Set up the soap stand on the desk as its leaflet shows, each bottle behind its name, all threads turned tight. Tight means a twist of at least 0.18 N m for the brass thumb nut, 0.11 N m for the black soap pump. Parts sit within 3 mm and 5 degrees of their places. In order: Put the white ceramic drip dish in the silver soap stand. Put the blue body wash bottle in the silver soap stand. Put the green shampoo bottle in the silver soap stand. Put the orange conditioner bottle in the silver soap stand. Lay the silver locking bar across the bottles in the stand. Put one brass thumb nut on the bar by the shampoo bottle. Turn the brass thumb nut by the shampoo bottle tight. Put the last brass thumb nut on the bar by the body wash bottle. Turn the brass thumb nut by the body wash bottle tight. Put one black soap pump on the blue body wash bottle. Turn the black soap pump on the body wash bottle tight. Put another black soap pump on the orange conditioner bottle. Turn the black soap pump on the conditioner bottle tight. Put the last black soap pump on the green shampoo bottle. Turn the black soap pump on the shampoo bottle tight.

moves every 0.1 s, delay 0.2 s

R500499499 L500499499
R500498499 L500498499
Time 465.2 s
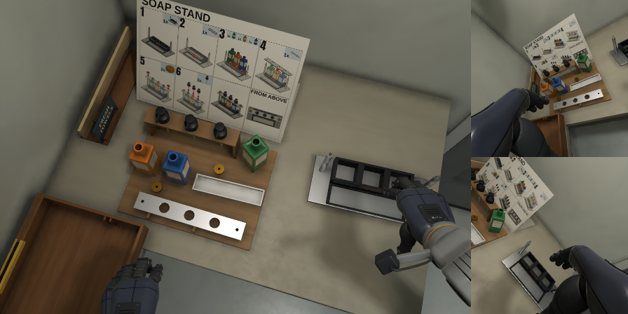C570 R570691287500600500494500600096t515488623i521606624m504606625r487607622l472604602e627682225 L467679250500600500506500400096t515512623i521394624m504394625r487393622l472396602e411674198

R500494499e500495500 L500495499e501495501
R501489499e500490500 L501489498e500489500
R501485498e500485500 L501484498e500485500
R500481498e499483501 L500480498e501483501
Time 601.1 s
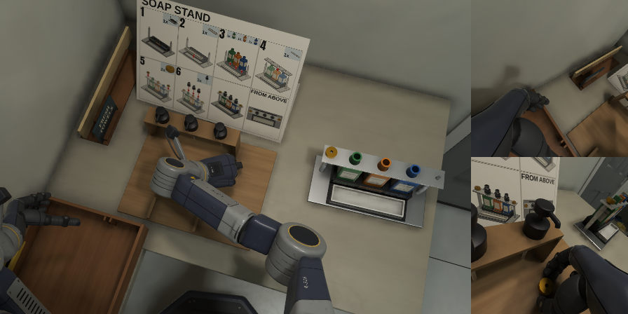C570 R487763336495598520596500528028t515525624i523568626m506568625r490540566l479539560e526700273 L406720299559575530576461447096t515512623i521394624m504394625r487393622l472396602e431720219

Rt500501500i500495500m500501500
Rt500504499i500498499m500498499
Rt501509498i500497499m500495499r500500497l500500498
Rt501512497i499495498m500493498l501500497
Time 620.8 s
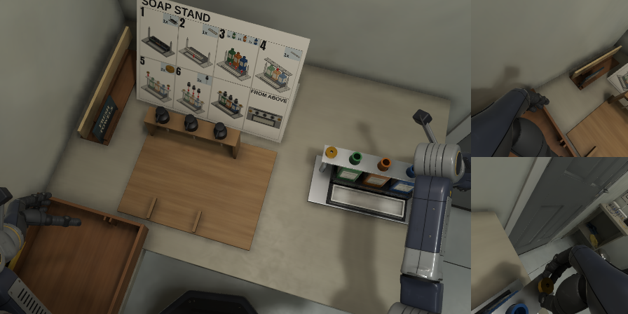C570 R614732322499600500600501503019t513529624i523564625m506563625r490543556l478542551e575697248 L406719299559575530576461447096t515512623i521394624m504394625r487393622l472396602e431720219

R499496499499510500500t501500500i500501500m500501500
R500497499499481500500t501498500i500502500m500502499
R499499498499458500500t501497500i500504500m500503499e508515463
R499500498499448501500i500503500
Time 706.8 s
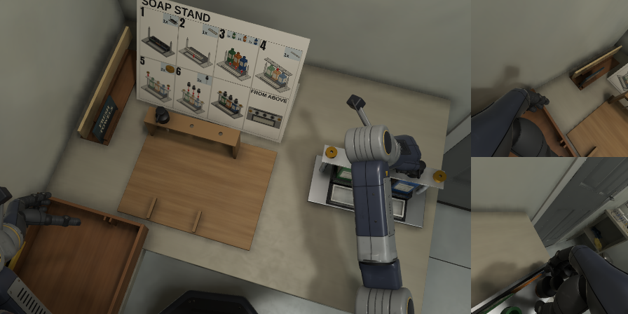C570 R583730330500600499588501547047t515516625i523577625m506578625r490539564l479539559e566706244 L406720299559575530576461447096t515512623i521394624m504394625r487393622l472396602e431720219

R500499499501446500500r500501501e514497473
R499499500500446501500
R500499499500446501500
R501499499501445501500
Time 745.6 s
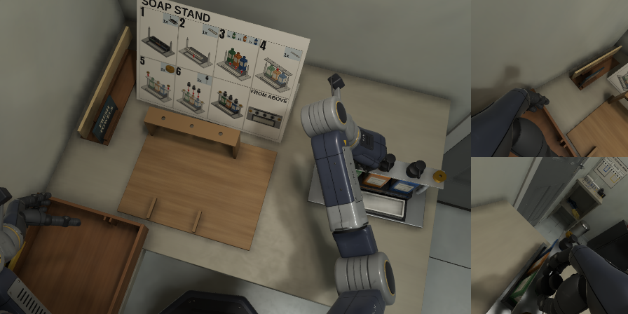C570 R567730334500600500600500491032t515524624i524571625m507571625r490543556l478542551e557701262 L406719299559575530576461447096t515512623i521394624m504394625r487393622l472396602e431720219

R500500499500465500500t500494500m500509500r500498506l500499504
R501500498500451500500i500502500r500499504l500499503e518515461
R501499498500447500500m500501500l501500505
R500499498500446501500m500497500r500500502
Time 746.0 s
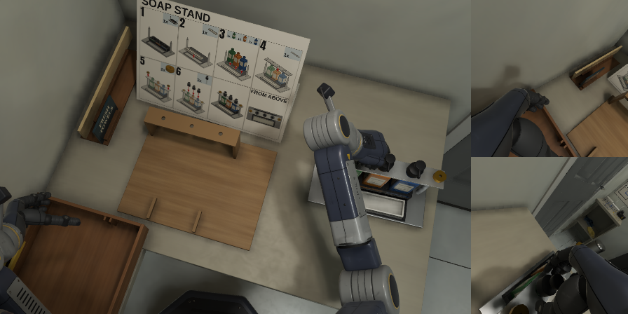C570 R567731334500600500594500535048t515516624i524577625m507581625r490540561l478540554e561705252 L406720299559575530576461447096t515512623i521394624m504394625r487393622l472396602e431720219

R499499499500445501500r500500502l501500504e514504464
R498500500501446500500r500500502l500500502
R499499500501446500500r500500502
R500499499500446501500r500500502
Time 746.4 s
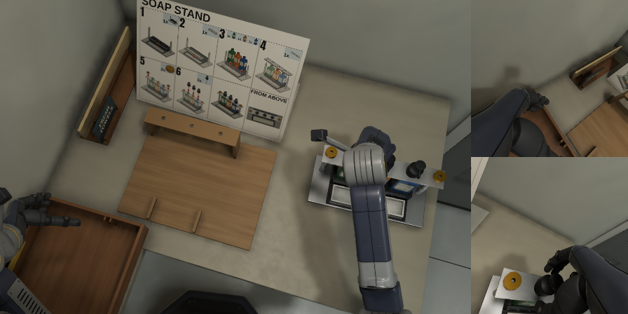C570 R567731334500600499537501593047t515516624i524578625m507578625r490540564l479539559e567707237 L406719299559575530576461447096t515512623i521394624m504394625r487393622l472396602e431720219

R501499499500446501500r500500502
R501499499501446501500t500505500i500495500m500496500
R500499499500446502500
R499498500500446502500m500496500
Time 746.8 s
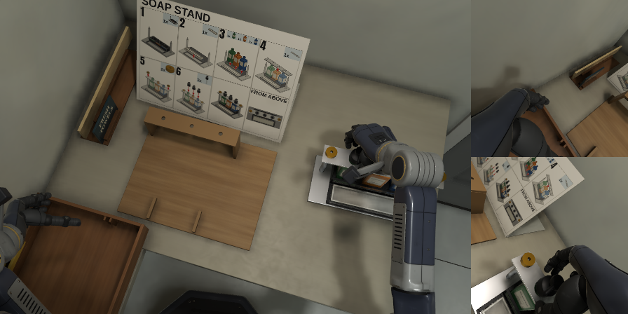C570 R567731333501600499456501590045t515517624i524577625m507577625r490540566l479539559e577700238 L406719299559575530576461447096t515512623i521394624m504394625r487393622l472396602e431720219

R499498500500446501500m500499500e510465543
R499498500501458501500t501506499i500497499m500497499r500500498l500500498
R499497500501480501500t500506500i500495500m500493500r499500500l500499500
Rt500508500m500491500r500500501l500500501
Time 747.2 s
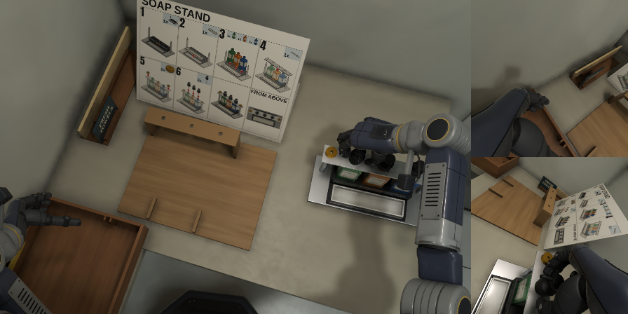C570 R567731334500600500407500536036t515522624i524572625m506573625r490540566l479539559e581687253 L406720299559575530576461447096t515512623i521394624m504394625r487393622l472396602e431720219

Rt500496501i500496501m500497501r500500501
Ri500495500m500501500
Rt500505499i500498499m500499499l501500499
R499500499t501512498i499497499m500495499r500500497l501500497
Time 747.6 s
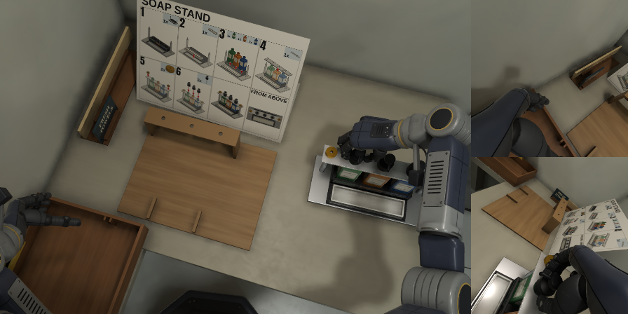C570 R567730334500600500405500532031t515522625i524567626m507568625r490540566l478539560e581686254 L406719298559575530576461447096t515512623i521394624m504394625r487393622l472396602e431720219

Rt501514497i499496498m500494498
Rt500509498m500496499r500500497l501500497
R499499499500512500500t500509498m499495498r500500497l500500498
R499500499500534499500r500500497l500500498
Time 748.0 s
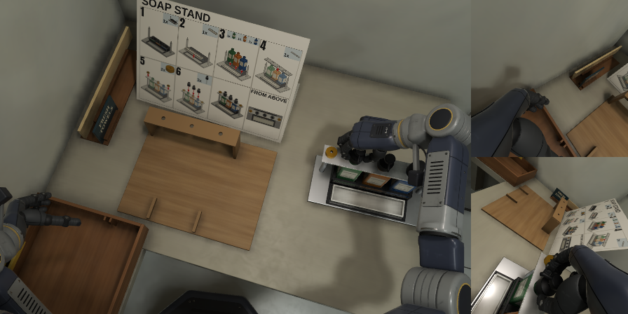C570 R567731334500600500405500532027t515525624i523566625m507567625r490540563l479539557e581686254 L406719299559575530576461447096t515512623i521394624m504394625r487393622l472396602e431720219

R500500499500549499500r500500497l500500498e497528460
R500499498500554500500
R499500499500554500500t501512498i499495499m500495499r500501497l500501498
R499500500500553500500t502513497i499494499m500493498l500501498
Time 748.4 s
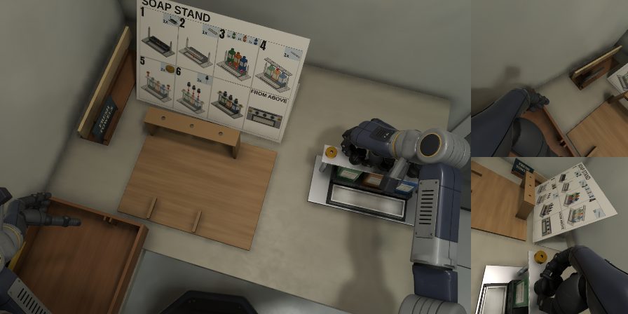C570 R567731333501600499444501583026t515525624i523566625m506567625r490540560l479539554e579697239 L406719298559575530576461447096t515512623i521394624m504394625r487393622l472396602e431720219

R499500500500552500500i499493499r500501498l500501498
R499500499500553500500r500501498l500501498
R499500499500554500500t501513497e481510513
R499500499500554499500r499501499l500501499
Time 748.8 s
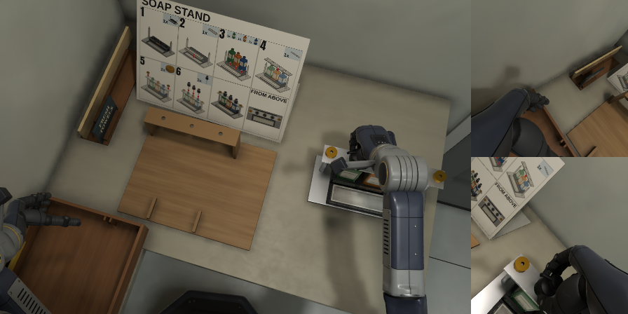C570 R567731334499600500521501598026t515526624i523566625m506567625r490541557l478541552e570706235 L406719299559575530576461447096t515512623i521394624m504394625r487393622l472396602e431720219

R499500499499554499500
R500500499499555500500e487491541
R500500499499555500500r500502499
R499500499499554499500
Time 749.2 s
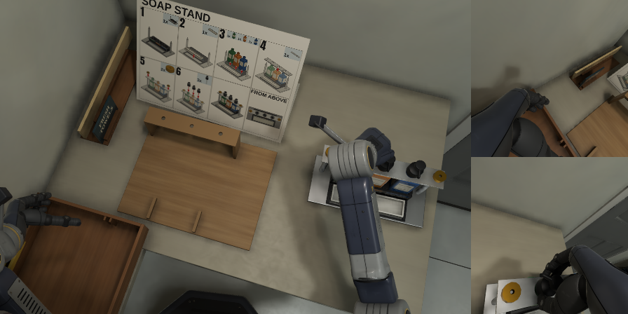C570 R567731334499600501586501550026t514526624i523566625m506567625r490542556l478542551e563706248 L406719299559575530576461447096t515512623i521394624m504394625r487393622l472396602e431720219

R498499498498544499500t501508499i500496499m500496499r500501500
R498499498499523500500t500501500i500499500m500499500r500499500
Rt500499500i500502500m500501500
Rt500498500i500503500m500503500r500499500
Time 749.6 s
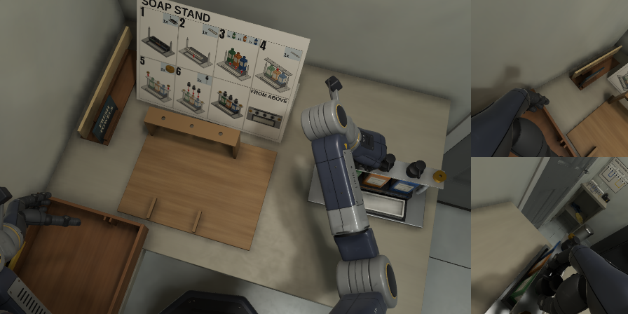C570 R567731334500600500600500491027t514525625i524566625m506567625r490543556l478542551e557701262 L406720299559575530576461447096t515512623i521394624m504394625r487393622l472396602e431720219

R500500499499499500500t500497500i500504500m500504500
Rt500493500i500508500m500507500r500499502l500499501
R499500500500489500500t501493500i500509500m500510500r500497503l500498504
R500500500500468500500m500510500r500499506l501497504e515509475
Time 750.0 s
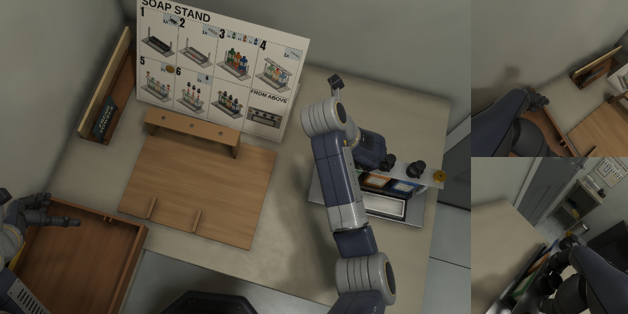C570 R567731334500600500600500491036t514521625i524571625m506571625r490542556l478542551e557701263 L406719298559575530576461447096t515512623i521394624m504394625r487393622l472396602e431720219

R502500498500452501500i500503500m500508500l501499505
R501499497500446501500m500501500r500500503
R499499498501446500500m500498500r500500502l500500503e515510459
R499499499501446500500m500496500r500500502
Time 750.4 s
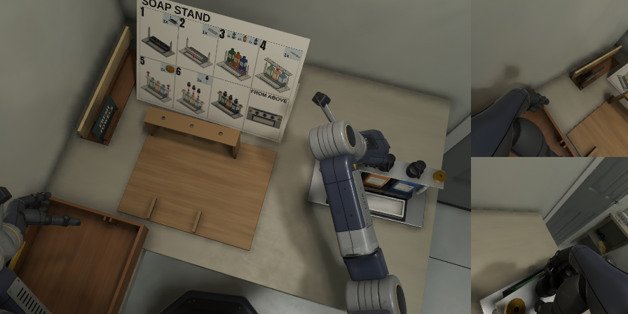C570 R567731334500600499585501552049t515516625i524578625m506582625r490540562l478539557e563706248 L406719299559575530576461447096t515512623i521394624m504394625r487393622l472396602e431720219

R499499500500446501500r500500502l500500502
R499499500500446501500r500500502e520491480
R500499499501446501500r500500502l501500501
R501499498501447501500
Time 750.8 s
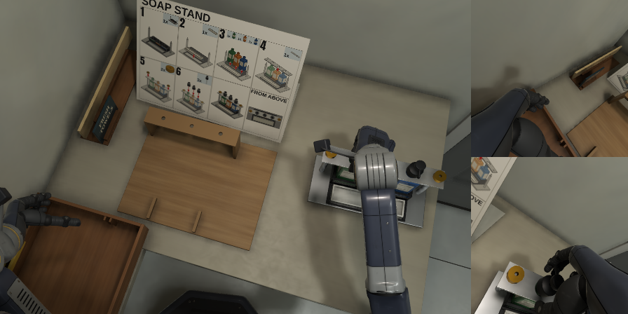C570 R567731334500600498519501598047t515516625i524578625m506578625r490540565l478539559e571706236 L406719299559575530576461447096t515512623i521394624m504394625r487393622l472396602e431720219

R501499499501448501500
R501499500500447501500
R499498500500446501500t500505500i500495500m500495500
R499498500500446501500
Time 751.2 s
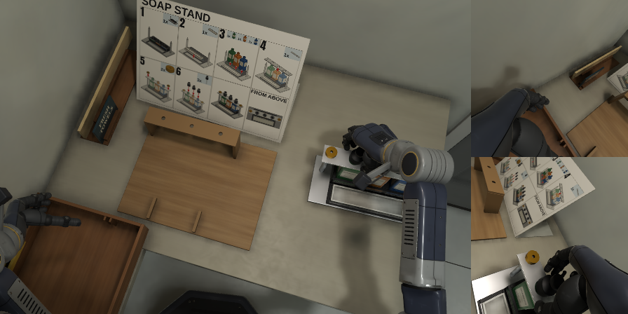C570 R567731333501600499442502581047t515516625i524578625m506578625r490540566l479539560e580696240 L406719299559575530576461447096t515512623i521394624m504394625r487393622l472396602e431720219

R499498500501455501500t500511500i500489500m500490500
R498497500501476501500t500502500i500499500m500499500
Rt500507498i500497499m500497499r500500499l500500499
R500499498t501512497i499495498m500495498r500500497l500500497
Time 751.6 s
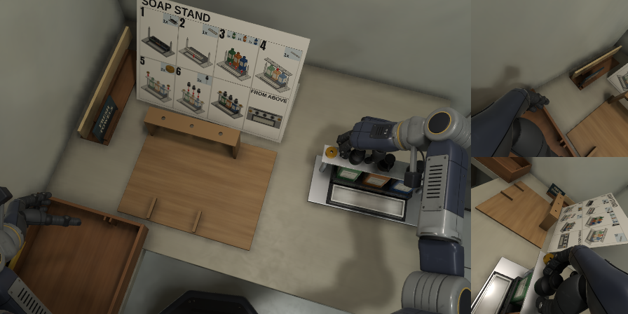C570 R567731334500600500405500532031t515524625i524569626m506570625r490540566l479539560e581686254 L406720299559575530576461447096t515512623i521394624m504394625r487393622l472396602e431720219

R500499498t501515496i499492498m500492498
Ri499493499r500500497l501500497
Rt501511498r500500497l501501498
R499499499500509500500l501501498e504502493
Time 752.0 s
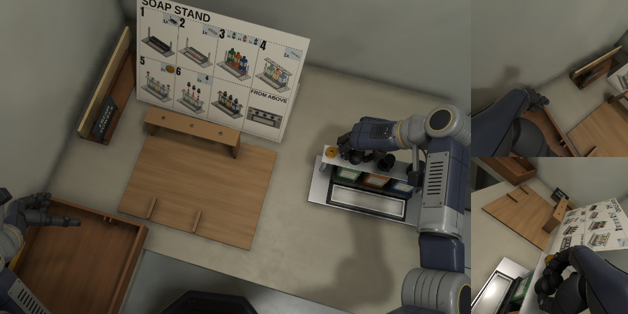C570 R567731334500600500405500532026t515527623i524568625m506568624r490540563l479539557e581686254 L406719299559575530576461447096t515512623i521394624m504394625r487393622l472396602e431720219

R499500499500530500500r500500497l500500498
R499500498500547500500t501512497l500500498
R499500498500553500500m500496499r500501497l500500498
R499500500500553500500
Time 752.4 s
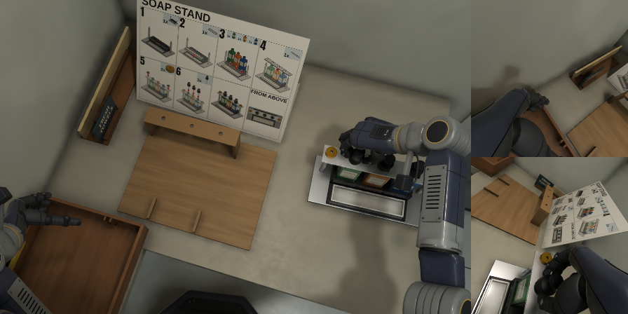C570 R567731333500600499426501567026t515527624i523568625m506567624r490540559l479540554e582692244 L406719299559575530576461447096t515512623i521394624m504394625r487393622l472396602e431720219

R499500500500552500500l500501498
R498500500500552499500
R499500500500552499500t502512497r499501499e481516500
R499500500500552499500
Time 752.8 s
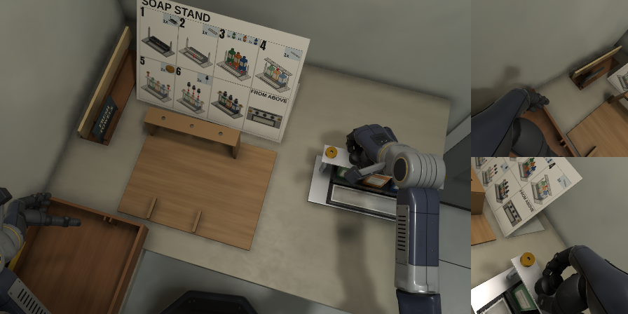C570 R567731333500600499496501600026t514527624i523568625m506568625r490541557l479541552e574703234 L406719299559575530576461447096t515512623i521394624m504394625r487393622l472396602e431720219

R499500499500553499500
R499500499500554499500r500501499l500501499e484501531
R499500500499555499500
R500500500499555499500
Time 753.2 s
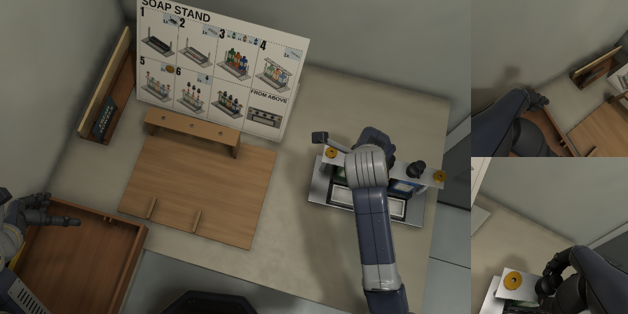C570 R567731333499600500570500572026t514527624i523568625m506568625r490542556l478541551e566707242 L406719299559575530576461447096t515512623i521394624m504394625r487393622l472396602e431720219

R500500499499554499500e483485546
R499499499499549499500t502508498i500496499m500497499
R499499499499530500500t501502500i500499500m500499500
R499499498499505500500t500499500i500501500m500501500
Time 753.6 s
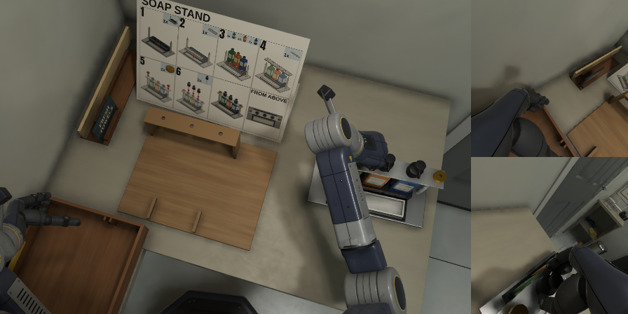C570 R567731334500600501600500500026t514527624i524568625m506568625r490542556l478542550e559701260 L406720299559575530576461447096t515512623i521394624m504394625r487393622l472396602e431720219

R500500498500476500500t500498500i500502500m500502500
R501500498500455500500t500498500i500503500m500503500e518512464
R500499498500448500500t500498500
R499500499500446500500i500501500m500501500
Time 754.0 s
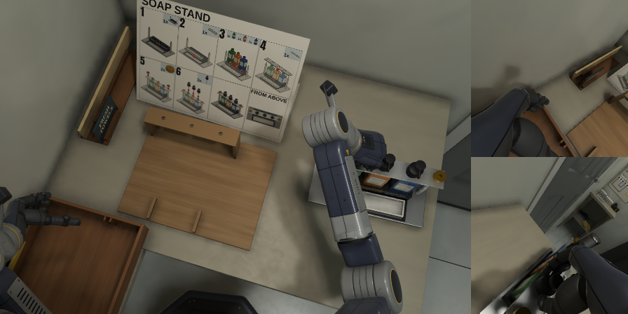C570 R567731334500600500596500527031t514524624i524570625m506570625r490542556l478542550e562704254 L406719299559575530576461447096t515512623i521394624m504394625r487393622l472396602e431720219

R499500499500446500500t500499500r500500501l500499501e515506462
R499499499500452500500t501505500i500496500m500496500r500498510l501497509
R500499500501472500500t501505500
R500499500501491501500i500496500m500496500
